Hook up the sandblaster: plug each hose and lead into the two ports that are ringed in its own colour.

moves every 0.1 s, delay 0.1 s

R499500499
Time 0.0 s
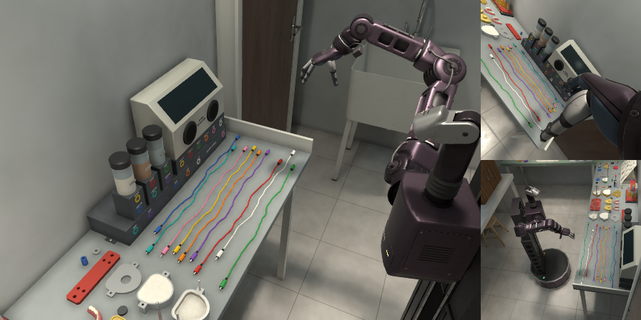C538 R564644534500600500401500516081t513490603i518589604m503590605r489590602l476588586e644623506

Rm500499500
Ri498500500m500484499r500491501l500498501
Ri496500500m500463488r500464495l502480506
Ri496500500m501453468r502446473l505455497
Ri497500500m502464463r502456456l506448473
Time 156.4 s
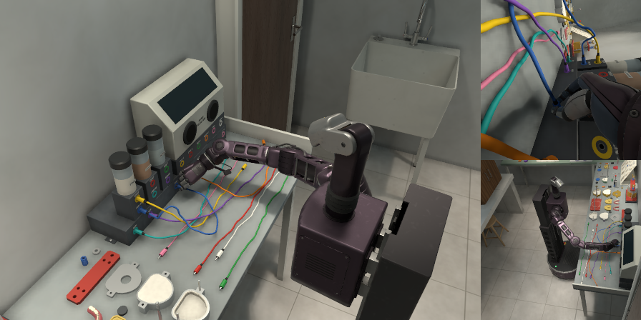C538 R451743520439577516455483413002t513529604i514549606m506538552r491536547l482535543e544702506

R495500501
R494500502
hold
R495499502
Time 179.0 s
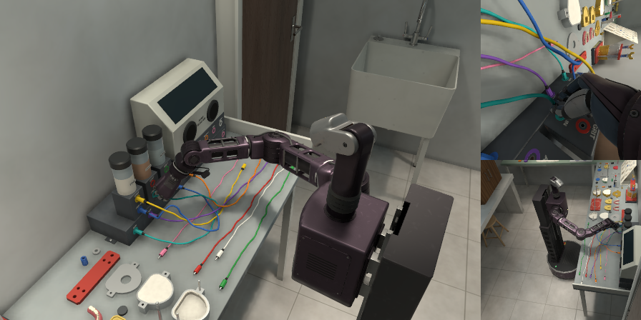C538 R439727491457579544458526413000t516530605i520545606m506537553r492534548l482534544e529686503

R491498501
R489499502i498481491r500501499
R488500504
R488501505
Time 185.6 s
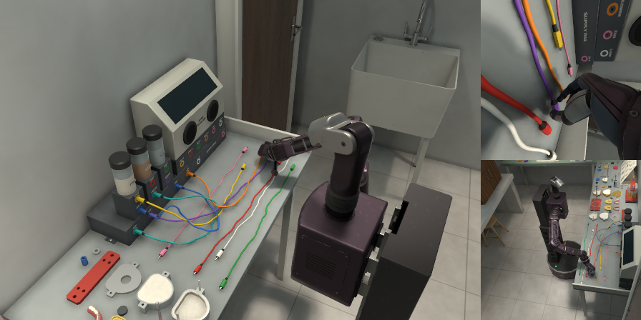C538 R533749570536576555416501554010t513524604i513555605m506536562r492534555l482533550e591679514

R499502499
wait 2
R500500499t500504500i500497500
hold
Rt500504500i500496500
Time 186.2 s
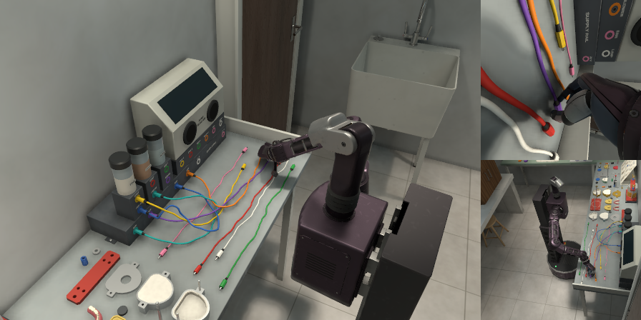C538 R533750570535576555416500554009t512524604i513555605m506536562r492534555l482533550e590679514

Rt501504500i501495500
Rt501504500i501495500
Rt500504500i501494500
Rt500504499i501493498
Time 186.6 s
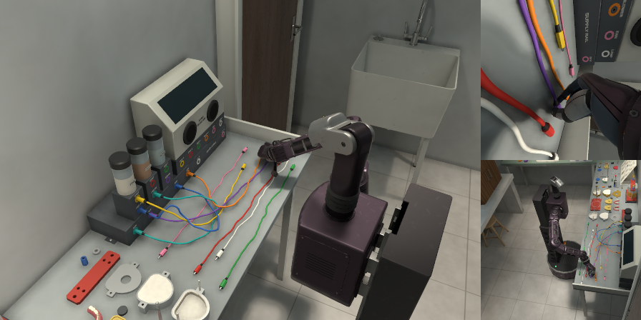C538 R533750570535576555416500554004t513528604i513553606m506536562r492534555l482533550e590679514

Rt501514494i503483493m500500498r500500498l500500498
Rt503524489i505474487m500500497
Rt504528486i506472485r500500497l501500498
Rm500500497l501501498
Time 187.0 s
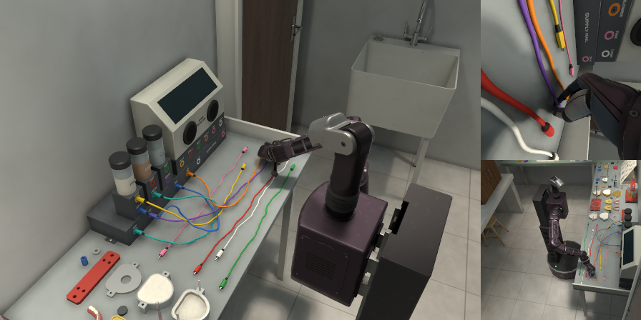C538 R533750570535576555416500554001t512530604i513550605m506537561r492534554l482533549e590679514

Rm500500497r500500498
Rr500500498l500500498
Rm500500497r500500498l500500498
hold
R500498498m500500497r500500498l500500498
R498495496
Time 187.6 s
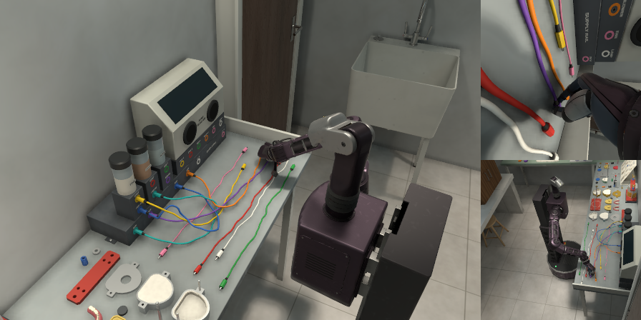C538 R533750570535576555416500554001t513530604i513550605m506537556r492534550l482533546e590679514

R495488493t503523489i505476488m500500498r500501498l500501498
R493480488500499500500t502515494i503483493m500501498
R489473484500496499500t501512496i502487495
R485468480499493499500t502512496r500501499l500501499
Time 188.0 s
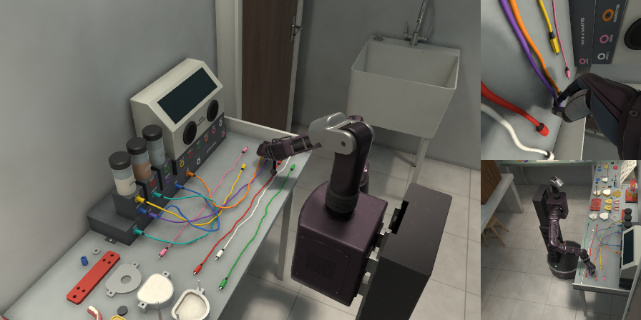C538 R531745567535576555415500553001t513530604i513550605m506537553r492534548l482534543e592678514

R480466476499488499500
R477465474499484498500i502488496
R475466473499482497500t502517494i502485495r499501499
R475471473499482497500t502519492i503482493
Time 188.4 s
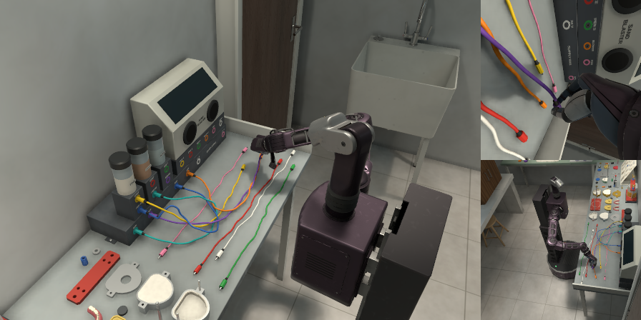C538 R523731558527576560408503538002t513529604i513550605m506538552r492535547l482535543e595675513

R475477473499481497500t503522491i504479491
R474481471499481497500t502514495i502486495
R473487470499481497500t502512496i502487495
R471492468499481497500
